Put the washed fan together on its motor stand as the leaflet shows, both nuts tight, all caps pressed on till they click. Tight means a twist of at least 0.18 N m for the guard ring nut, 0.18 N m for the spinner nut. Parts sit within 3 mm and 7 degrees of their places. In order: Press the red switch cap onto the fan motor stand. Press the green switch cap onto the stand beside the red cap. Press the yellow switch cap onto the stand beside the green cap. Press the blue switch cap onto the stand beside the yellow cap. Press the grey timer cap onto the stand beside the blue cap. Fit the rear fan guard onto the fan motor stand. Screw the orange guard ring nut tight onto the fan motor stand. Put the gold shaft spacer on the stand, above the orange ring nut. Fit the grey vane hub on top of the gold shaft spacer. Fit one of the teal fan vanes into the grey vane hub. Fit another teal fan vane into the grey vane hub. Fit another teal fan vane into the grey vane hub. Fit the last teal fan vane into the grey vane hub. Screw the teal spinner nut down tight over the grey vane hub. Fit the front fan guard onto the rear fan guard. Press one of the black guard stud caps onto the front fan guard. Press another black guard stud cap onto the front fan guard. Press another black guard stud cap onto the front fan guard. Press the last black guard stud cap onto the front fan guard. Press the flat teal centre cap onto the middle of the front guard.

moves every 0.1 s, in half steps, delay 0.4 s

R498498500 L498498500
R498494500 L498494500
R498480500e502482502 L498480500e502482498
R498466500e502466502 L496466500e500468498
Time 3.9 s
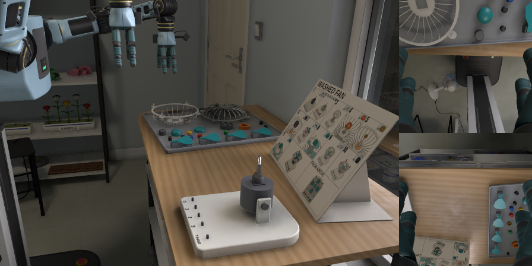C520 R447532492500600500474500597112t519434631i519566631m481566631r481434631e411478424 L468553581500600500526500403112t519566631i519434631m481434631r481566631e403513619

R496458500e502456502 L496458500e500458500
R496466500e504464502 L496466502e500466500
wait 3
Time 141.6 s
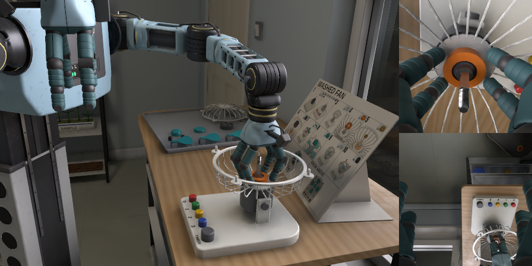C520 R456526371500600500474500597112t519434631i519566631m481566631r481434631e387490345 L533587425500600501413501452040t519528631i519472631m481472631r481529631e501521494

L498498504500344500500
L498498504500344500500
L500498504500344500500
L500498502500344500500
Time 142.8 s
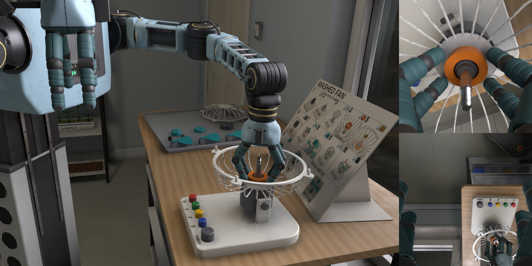C520 R456526371500600500474500597112t519434631i519566631m481566631r481434631e386490345 L533587425500600500599500483040t519528631i519472631m481472631r481529631e501520494

L500496502500350500500
L498498504500388502500
hold
L498500504498470500500
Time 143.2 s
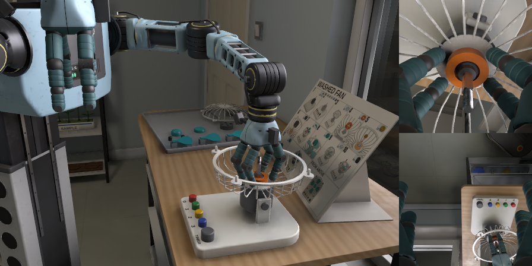C520 R456526371500600501474499597112t519434631i519566631m481566631r481434631e387490345 L533587425500600500580500560040t519528631i519472631m481472631r481529631e501519494

hold
hold
L500498502500500500500
hold
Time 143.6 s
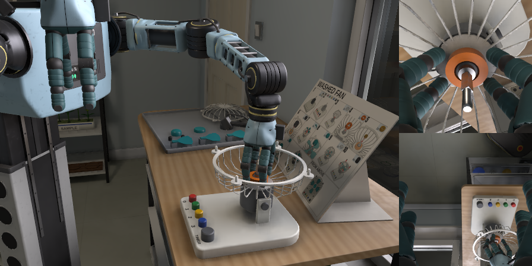C520 R456526371500600500474500597112t519434631i519566631m481566631r481434631e387491345 L533587425500600500534500594040t519528631i519472631m481472631r481529631e501518494

hold
hold
Lt499496501i500505500m500506500r500495500
L498500504
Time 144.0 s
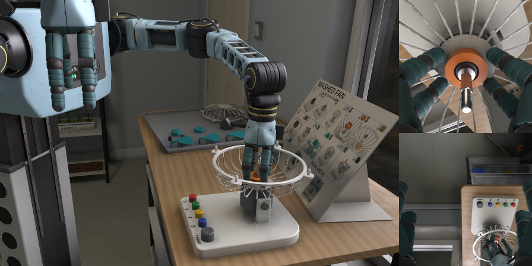C520 R456526371500600500474500597112t519434631i519566631m481566631r481434631e387491345 L533587425500600499532500595040t519528631i519472631m481472631r481529631e501518494

Lt500495500i500505500r500495500
Lt500494500i500505500m500506500r500495500
L498498504t500494500i500505500m500506500r500499500
Lt500499500i500505500m500501500
Lt500498499i500502500m500503499r500497499
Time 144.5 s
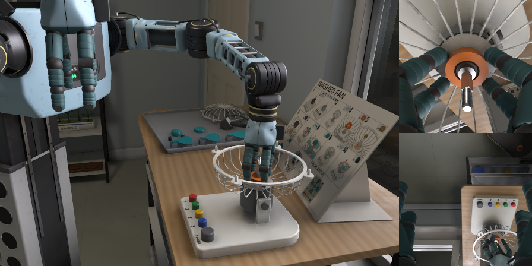C520 R456526371500600500474500597112t519434631i519566631m481566631r481434631e387491345 L533587425500600500532500595035t518526631i519475631m481476631r481526631e501518494

Lt500491497i500512496m500514495r500486496
Lt500483494i500522491m500525490r500475491
Lt500479491i500528486m500531485r500469486
L498498504500508500500i500527487r500471487
L498498504500548500500t499482493
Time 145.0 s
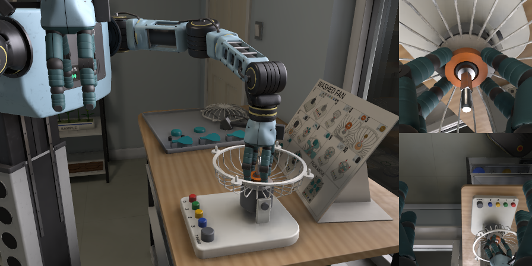C520 R456526371500600500474500597112t519434631i519566631m481566631r481434631e387491345 L533587425500600500532500595028t519523632i519479631m481478632r481524631e501518494

L498498502500594500500m500529486
L498498502500634500500
L498498502500654500500
L498498502500662500500
L498498502500664500500
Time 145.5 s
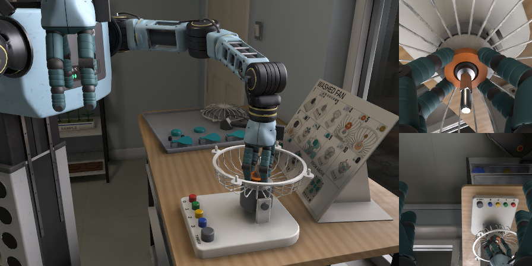C520 R456526371500600500474500597112t519434631i519566631m481566631r481434631e387491345 L533587425500600500537500593022t519519630i519481631m481480631r481521631e501518494

L498498502500666500500
L498498502500666500500
L496498502500666500500
L496498502500666500500
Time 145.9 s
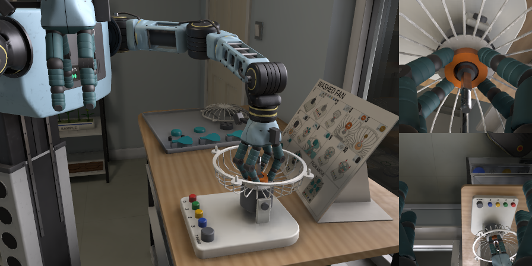C520 R456526371500600500474500597112t519434631i519566631m481566631r481434631e387491345 L533587426500600500589501545022t519519630i519481631m481480631r481521631e501519494

L496498502500666500500
L496498502498666500500
L496498502498666500500
L496498502498666500500
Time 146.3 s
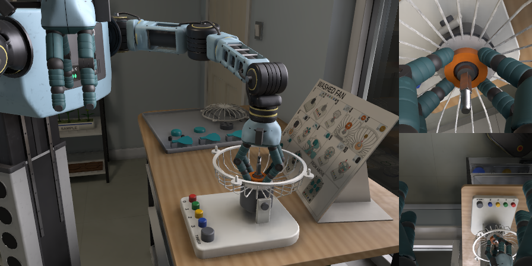C520 R456526371500600500474500597112t519434631i519566631m481566631r481434631e387491345 L533587426499600500592501461022t519519630i519481631m481480631r481521631e501520494

L496498502500666500500
L494498501500666500500
L494498501500666500500
L494498501498666500500
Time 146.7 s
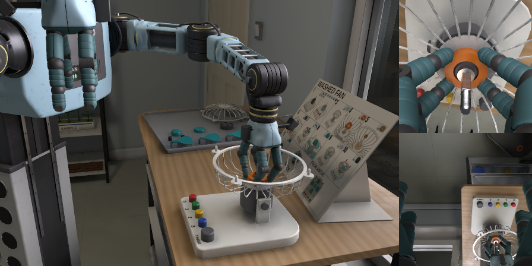C520 R456526371500600500474500597112t519434631i519566631m481566631r481434631e387491345 L534587426499600501530501405022t519519630i519481631m481480631r481521631e501520494

L494498501498666500500
L496498504498666500500
L496498504500666500500
L496498504500658500500
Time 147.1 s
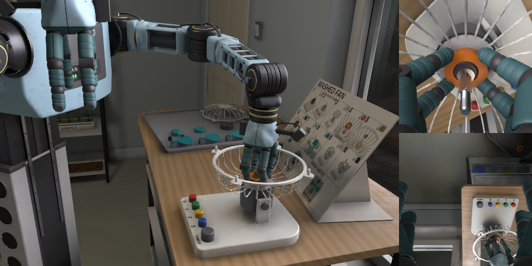C520 R456526371500600500474500597112t519434631i519566631m481566631r481434631e386491345 L534587426500600501447501415022t519519630i519481631m481480631r481521631e501521494

L496498504500618500500
L496498504500572500500i501528486m501529486
hold
hold
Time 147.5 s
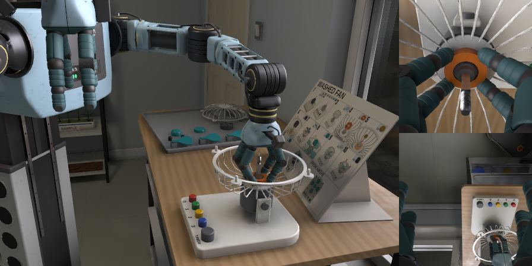C520 R456526371500600500474500597112t519434631i519566631m481566631r481434631e386491345 L534587425501600500401501486022t519519630i519481631m481480631r481521631e501521495

hold
Lt496485494i501530486m501527487r501472487
Lt498488496i501523490m501521491r501478491
Lt499496499i500508498m500507498r500492498
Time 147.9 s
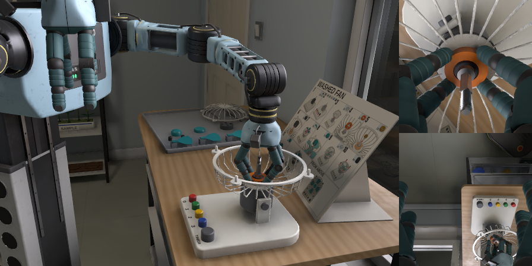C520 R456526371500600500474500597112t519434631i519566631m481566631r481434631e387491345 L534587426501600500406501533022t521518630i519480631m481482631r481521631e501521495

Lt500501500i500499500m500499500r500501500
Lt499504500i500497500m500497500r500503500
Lt499506500i500496500m500495500r500505500
Lt498509501i500494500m500490500r500508500
Lt498509501i500494500m500489500r500505500
Lt497505501i500496500m500491500
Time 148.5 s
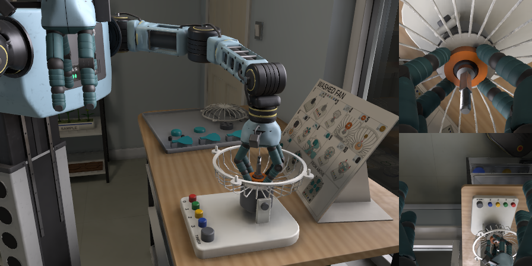C520 R456526371500600500474500597112t519434631i519566631m481566631r481434631e386491345 L534587426501600500406501535025t523518630i519477631m481481631r481522631e501521495

L498494502i500499500m500497500
L500468504i500501500m500501500
L500436504
L498406504m500502500
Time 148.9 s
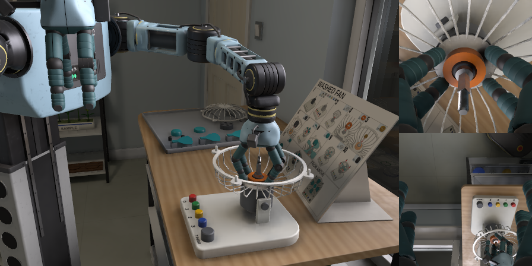C520 R456526371500600500474500597112t519434631i519566631m481566631r481434631e386491345 L533587425501600500407501537040t521528631i519471631m481472631r481528631e501522495

L498394504
L498414502
hold
hold
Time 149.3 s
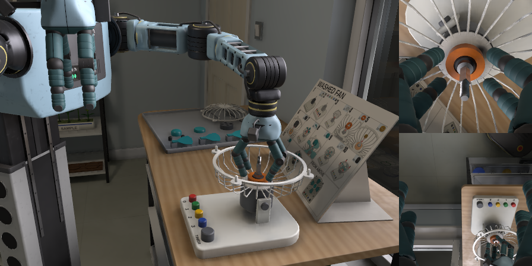C520 R456526371500600500474500597112t519434631i519566631m481566631r481434631e387491345 L533582425501600500407501537041t519529631i519471631m481471631r481528631e502520495

hold
hold
L498498504
hold
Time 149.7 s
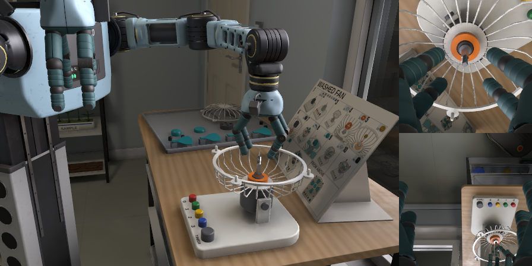C520 R456526371500600500474500597112t519434631i519566631m481566631r481434631e387491345 L533570425501600500407501537041t519529631i519471631m481471631r481528631e502514496

Lt500505502i500495502m500495502r500505502
Lt500517503i500483503m500483503r500518503
Lt500526502i500470502m500470502r500530502
Lt500531498i500468499m500468499r500533499
Lt500523497i500476497m500476497r500524497
hold
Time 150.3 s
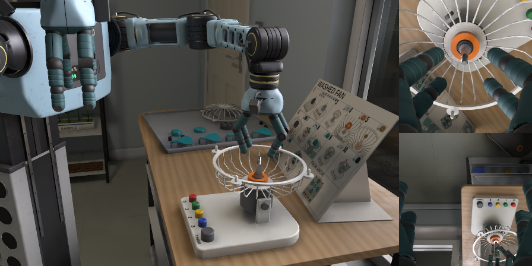C520 R456526371500600500474500597112t519434631i519566631m481566631r481434631e387491345 L533570425501600500407501537046t519531632i519469632m481469632r481530632e502513496

Lm500494498
hold
L498496504t500494500i500505500m500505500r500495500
L497482510t500488500i500511500m500511500r500488500
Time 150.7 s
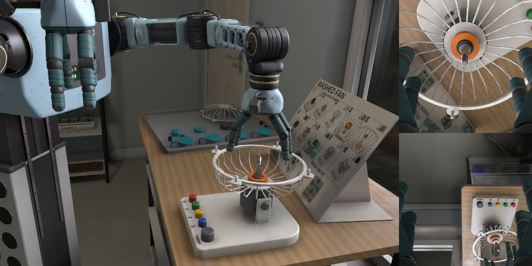C520 R456526371500600500474500597112t519434631i519566631m481566631r481434631e387491345 L533570425501600500407501537110t519564632i519438632m481438632r481563632e502513496

L496470520500496500500i500511500m500511500
L491468551500488500500t500490499i500510499m500510499r500489499
L485476587500480500500t500489499i500510499m500510499r500489499e519478594
L479488629500470502500t500489497i500510499m500511499r500489497
L474498656500464502500t500488489i500512492m500512492r500488490
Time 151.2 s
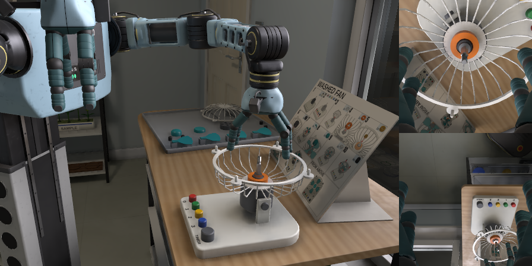C520 R456526371500600500474500597112t519434631i519566631m481566631r481434631e387491345 L533569426501600500407501537100t519558632i519441632m481441632r481558632e502513496

L471504672500460502500t500483483i500513487m500513487r500484485
L468508680500458502500t500485484i500517483m500516483r500484484
L466512682502456502500t500488488i500514485m500514485r500487486
L466516680502456504500t500491493i500510489m500510489r500491490
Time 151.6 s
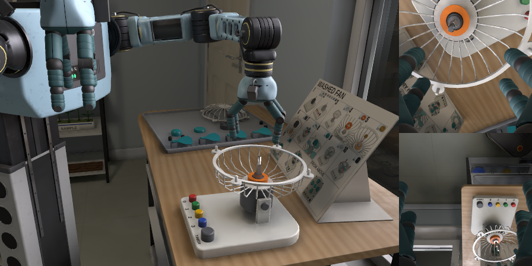C520 R456526371500600501474499597112t519434631i519566631m481566631r481434631e387491345 L531565438501600500404501527075t519545630i519453631m481453631r481545630e504510508

L466522680502456504500t500498497i500508493m500509493r500493494
L466528678502456504500t500497498i500502497m500502497r500498497
L466536676502456502500i500503498m500503498r500497499
L467540674502456502500r500498499
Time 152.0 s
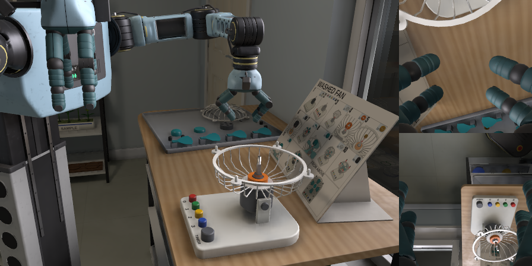C520 R456526371500600501474499597112t519434631i519566631m481566631r481434631e387491345 L527566464502600499400502506040t519527612i519471614m481471614r481528613e503510535

L467548672502456502500t500495498i500507497m500507497r500493497
L467552670502458502500t500498500i500502499m500502499r500498499
L469558668502458502500t500500501m500501500r500501500
L469564666502460502500t500502501i500498501m500498501r500503502
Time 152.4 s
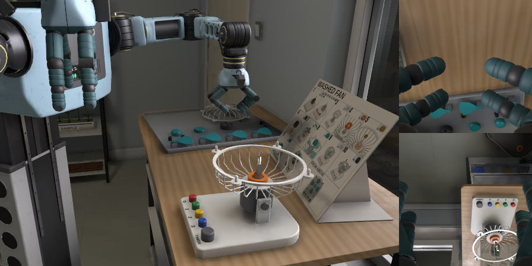C520 R456526371500600501474499597112t519434631i519566631m481566631r481434631e387491345 L523571491501600499401501483032t519523609i519476610m481476609r481524609e492513559

L470568662502460502500
Re502500500 L470572662502460500500r500501501e381516546
L470574658502460500500e388514535
L470576656502460500500e401514524
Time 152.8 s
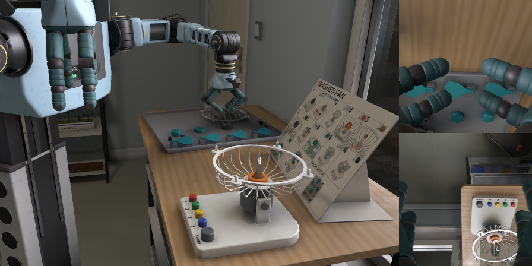C520 R456526371500600501474499597112t519434631i519566631m481566631r481434631e387491345 L519579516501600499408500462027t519521609i519479608m481479608r481521608e474517576

L471580654502460500500
L471582650502462500500
L475584632502466500500
L479582608502474500500
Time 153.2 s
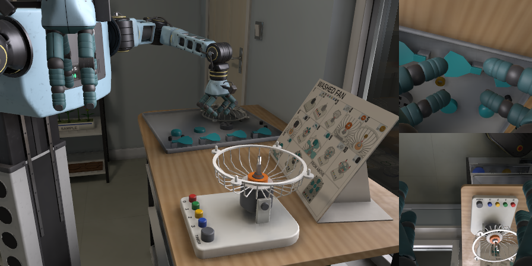C520 R456526371500600500474500597112t519434631i519566631m481566631r481434631e387491345 L515590540500600499418500443029t519522609i519477609m481478609r481523609e456520584

L485576573502482500500
L492566541502490498500
L494546518
hold
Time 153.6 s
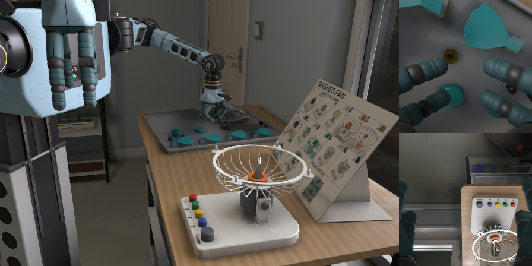C520 R456526371500600500474500597112t519434631i519566631m481566631r481434631e387491345 L511602562499600499430499428029t519523609i519477609m481477609r481523609e444520587

hold
hold
hold
hold
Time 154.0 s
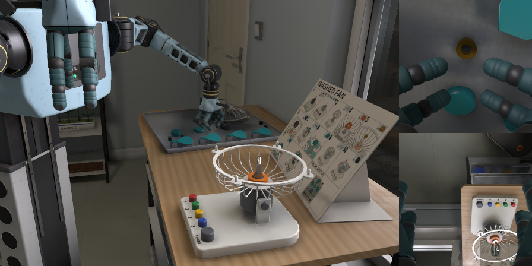C520 R456526371500600500474500597112t519434631i519566631m481566631r481434631e387491345 L510612569500600499435499424029t519523609i519477609m481477609r481523609e445520586

L500518496
L500534496e520508496
L500536496
hold
hold
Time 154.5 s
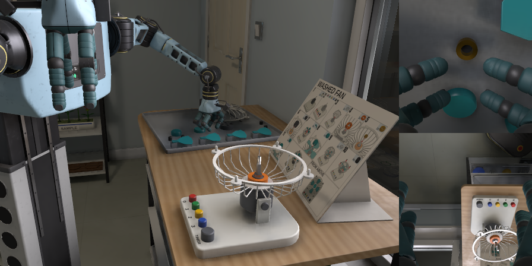C520 R456526371500600500474500597112t519434631i519566631m481566631r481434631e387491345 L510613569500600500435500424029t519523609i519477609m481477609r481523609e445520586

hold
hold
hold
Lt500495500i500505500m500505500r500495500
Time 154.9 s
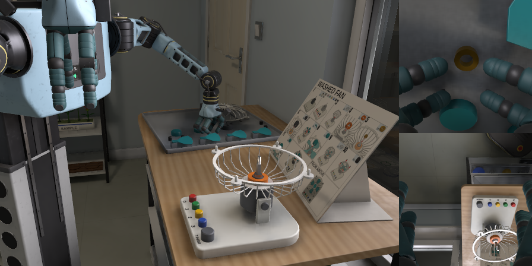C520 R456526371500600500474500597112t519434631i519566631m481566631r481434631e387491345 L510618569500600500435500424029t519523609i519477609m481477609r481523609e448521586

L498500498
Lt500495500i500505500r500495500
Lt500495500i500505500m500505500r500495500
Lt500495500i500505500m500505500r500495500
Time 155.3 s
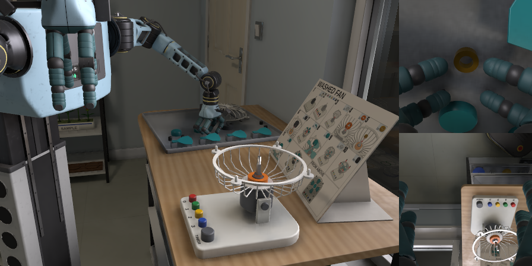C520 R456526371500600500474500597112t519434631i519566631m481566631r481434631e387491345 L510618569500600500435500424029t519522609i519477609m481477609r481522609e448521586

Lt500495500i500505500m500505500r500495500
L498498500t500501500i500500501m500505500r500495500
Lt500501500i500499500m500505500r500495500
Lm500505500r500495500
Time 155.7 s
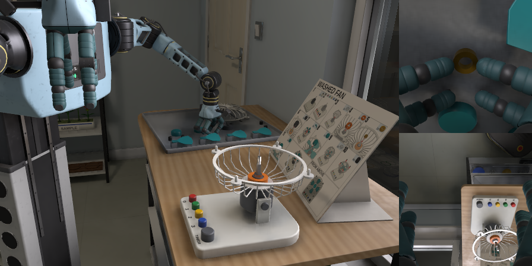C520 R456526371500600500474500597112t519434631i519566631m481566631r481434631e387491345 L510618569500600500435500424016t519516609i519483609m481483609r481517609e448521586

Lm500505500r500495500
Lm500505500r500495500
Lm500505500r500495500
Lt500498499i500502499m500501499r500499499
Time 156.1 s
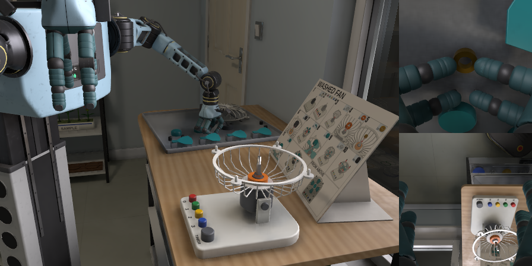C520 R456526371500600500474500597112t519434631i519566631m481566631r481434631e387491345 L510618569500600500435500424014t519515609i519484609m481489609r481511609e448521586

Lt500497498i500505497m500502497r500498497
hold
Lt500497499m500503498r500497497
Li500503499m500503498r500497498
Li500504498r500496498
Lt500497499i500505498m500504498
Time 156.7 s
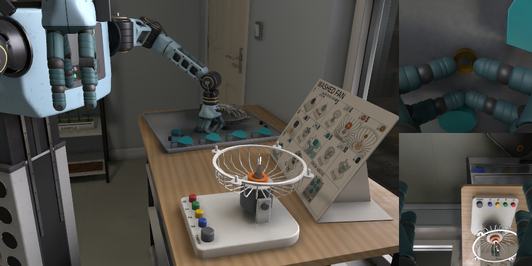C520 R456526371500600500474500597112t519434631i519566631m481566631r481434631e387491345 L510618569500600500435500424011t519513608i519486608m481493608r481507609e448521586

L498500500t500497498i500506497m500505497r500495497
Lt500496498
Li500507496m500506496r500494496
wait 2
L498494500
L498486500
L498464498
L499444492500502500500
L504426464500506500500
L509420433500510500500
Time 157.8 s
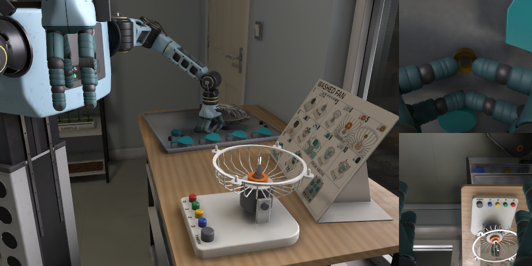C520 R456526371500600500474500597112t519434631i519566631m481566631r481434631e387491345 L510618569500600500435500424010t519513608i519487608m481494608r481506608e448521586

L516416395500514500500e520504496
L521416367500518500500
L523418350500520500500
L522420341500522500500
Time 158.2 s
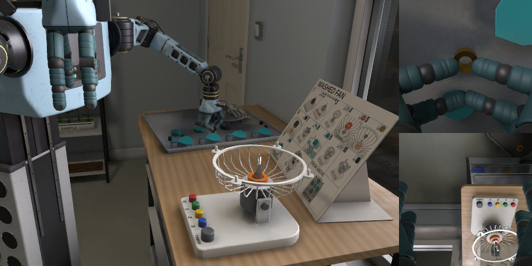C520 R456526371500600500474500597112t519434631i519566631m481566631r481434631e387491345 L510611567500600500434500425010t519513609i519487608m481494608r481506608e445520586

L522424337500522500500
L522428335500522500500
L523432333500522502500
L523436333500522502500
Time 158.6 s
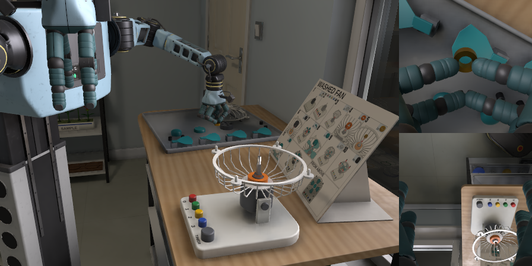C520 R456526371500600500474500597112t519434631i519566631m481566631r481434631e387490345 L513599550500600500428500430010t519513609i519487608m481494608r481506608e450521586

Re502500500 L525442332498522502500e631474415
L525446330498522500500
L525452328498524500500
L525456326498524498500
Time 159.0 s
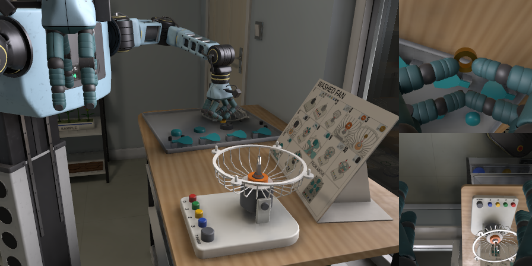C520 R456526371500600500474500597112t519434631i519566631m481566631r481434631e387491345 L517588525500600501421501439010t519513609i519487608m481494608r481506608e466519581

L524464323498524500500
L524470321498524500500
L526478322498524500500e572484340
L526482320498524498500
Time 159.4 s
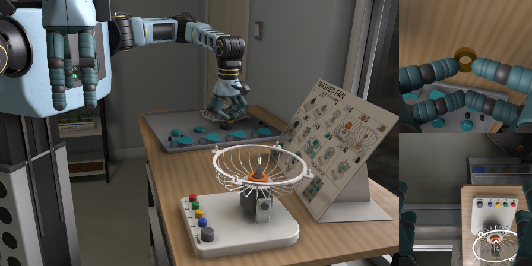C520 R456526371500600500474500597112t519434631i519566631m481566631r481434631e387491345 L521579500500600501414500449010t519513609i519487608m481494608r481506608e486515567

L526486320496524498500
L526488322496524498500
L525494332496522498500
L523498350496520498500
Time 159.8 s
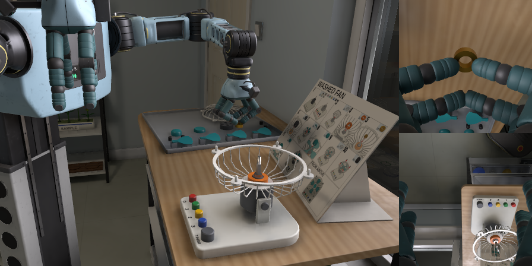C520 R456526371500600500474500597112t519434631i519566631m481566631r481434631e387491345 L525574473499600501408500460010t519513609i519487608m481494608r481506608e500512544

L517508385496516498500
L512516425
L506516460
hold
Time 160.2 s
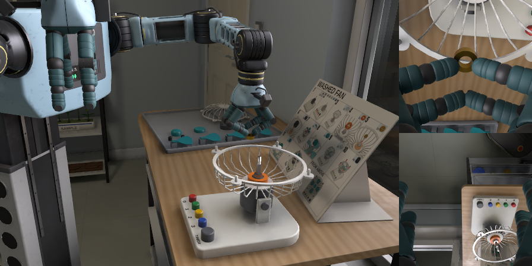C520 R456526371500600500474500597112t519434631i519566631m481566631r481434631e387491345 L530572446499600501404499472010t519513609i519487608m481494608r481506608e505512518

hold
hold
hold
hold
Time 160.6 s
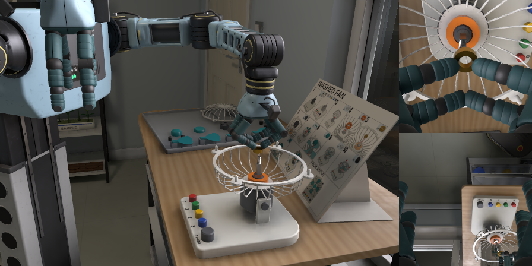C520 R456526371500600500474500597112t519434631i519566631m481566631r481434631e387491345 L532574431499600500402499478010t519513609i519487608m481494608r481506608e504514502

hold
hold
L501500506
L501500508
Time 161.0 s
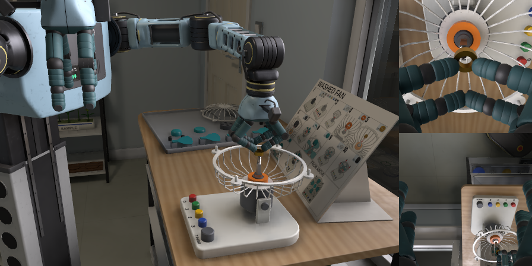C520 R456526371500600500474500597112t519434631i519566631m481566631r481434631e387491345 L532575430500600500402500478010t519513609i519487608m481494608r481506608e503514501

hold
hold
hold
hold
L500500502504500502500
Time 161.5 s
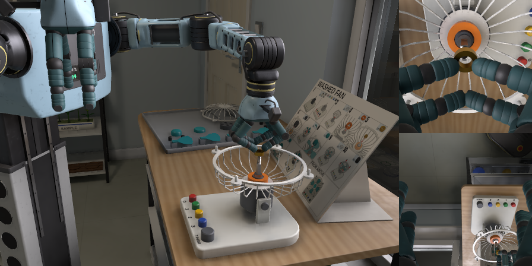C520 R456526371500600500474500597112t519434631i519566631m481566631r481434631e387491345 L532575430500600500402500478010t519513609i519487608m481494608r481506608e503514501

L500502502506500505500
L500506502
L500510502
L500516502
L500520502
